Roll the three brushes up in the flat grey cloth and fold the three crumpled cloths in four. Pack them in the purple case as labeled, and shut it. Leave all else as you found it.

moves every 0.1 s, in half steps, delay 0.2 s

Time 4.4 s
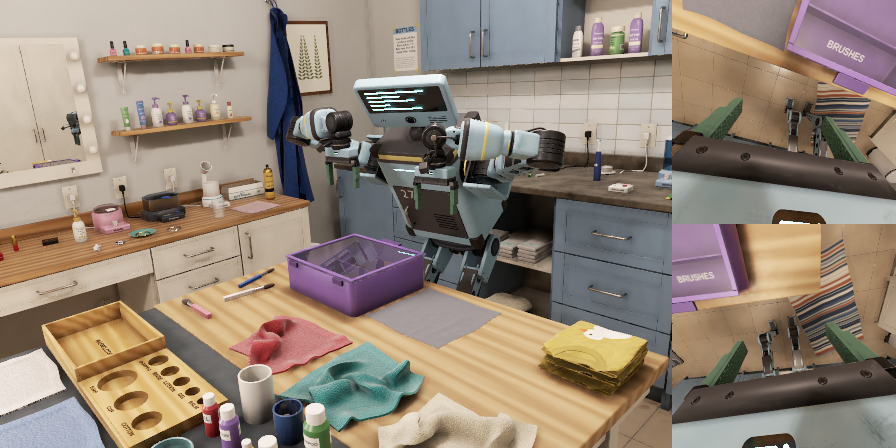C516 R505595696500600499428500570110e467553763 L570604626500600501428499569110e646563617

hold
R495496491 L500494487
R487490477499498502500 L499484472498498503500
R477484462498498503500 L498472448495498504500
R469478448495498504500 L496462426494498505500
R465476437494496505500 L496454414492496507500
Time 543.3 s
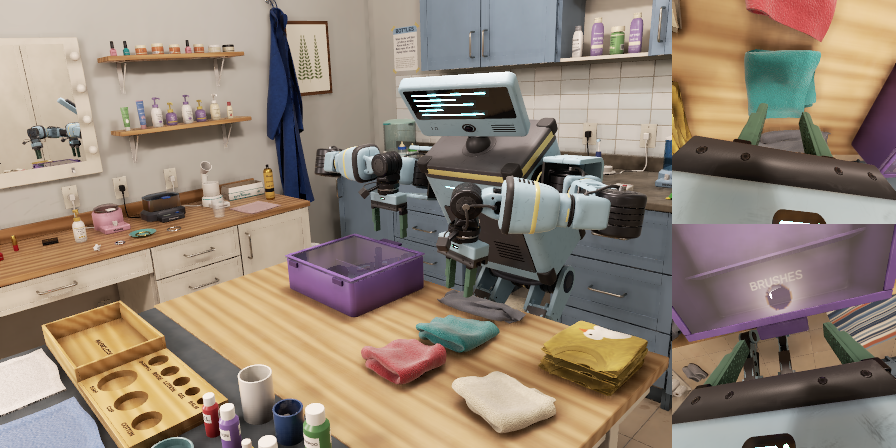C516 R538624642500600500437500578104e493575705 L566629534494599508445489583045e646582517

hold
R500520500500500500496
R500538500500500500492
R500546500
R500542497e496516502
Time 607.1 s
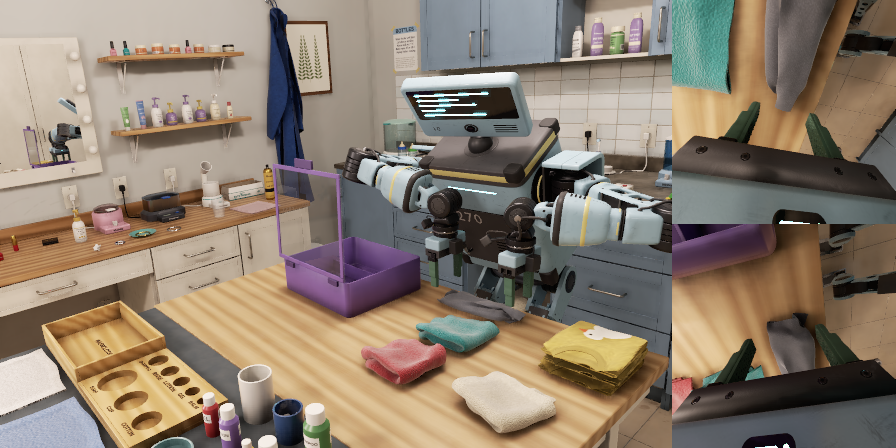C516 R570643586500600500577500564084e518569640 L606644548500600500577500563065e678592519

R501534498500494500500 L499534502500494500500
R502536501500496500500 L499534502500496500500
R503534500500498500497 L500534500
R503528500500498500500 L500528500
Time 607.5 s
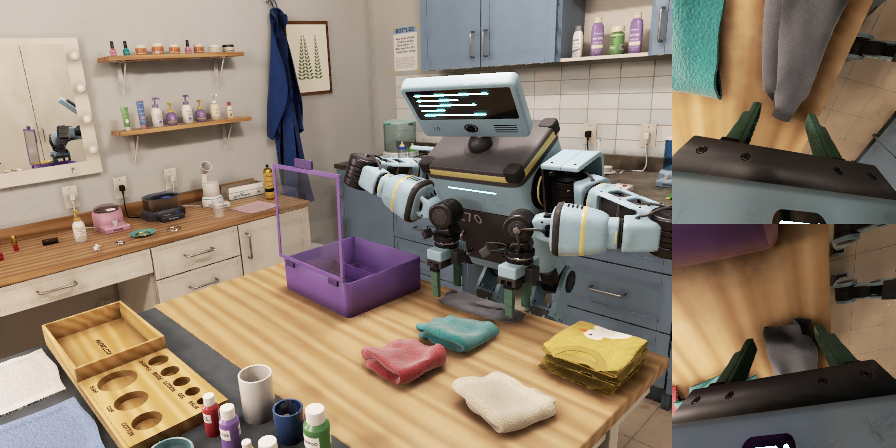C516 R570651585500600501575500567081e519573638 L606652549500600500574500567062e677595519

R500520500 L500520500500498500497
R499510502 L500510500500498500497
hold
hold
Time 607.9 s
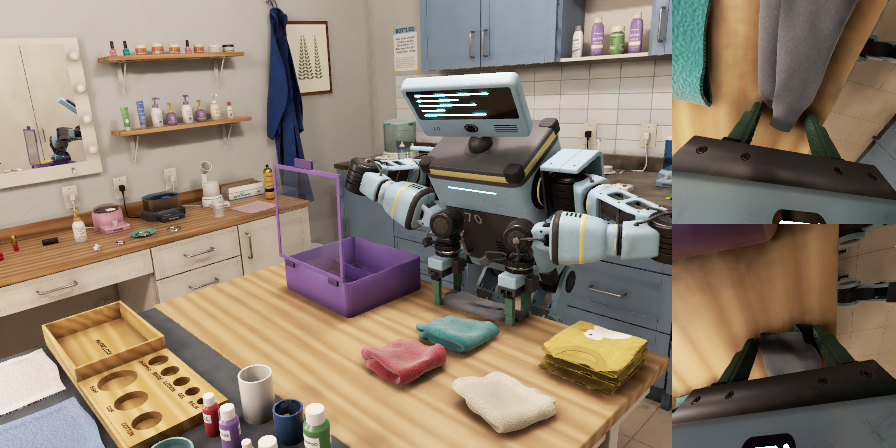C516 R571656585500600501574500567078e519577637 L606657549501600500574500567059e677598519

L500500500
hold
hold
R500500500500500500484 L500500500500500500489
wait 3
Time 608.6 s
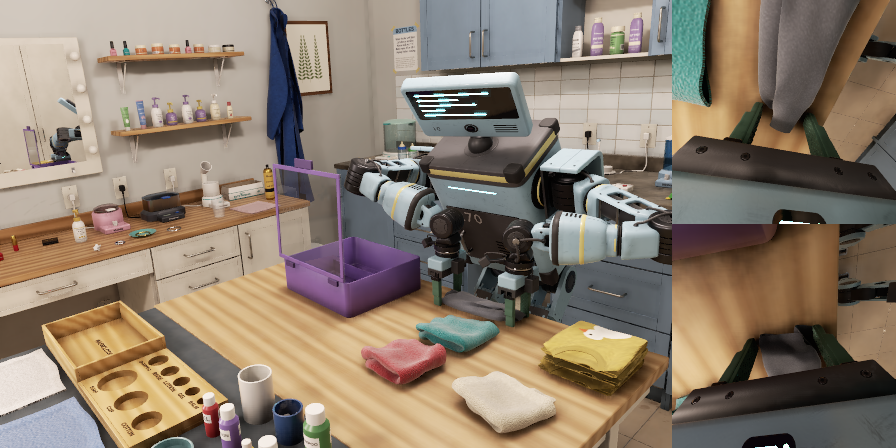C516 R570656586500600501574500567070e519577637 L606658549501600500574500568051e677598519

R500500500500500500490 L500500500500500500488
R500500500500500500490
R500500500500500500494
hold
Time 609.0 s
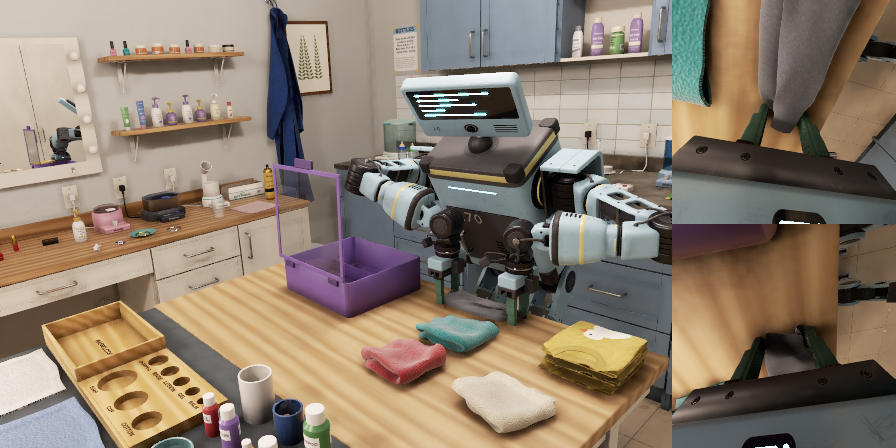C516 R570656586500600501574500567052e519577637 L606658549501600500574500568036e677598519

hold
hold
R500500500500500500490 L500500500500500500490
R500500500500500500490 L500500500500500500490
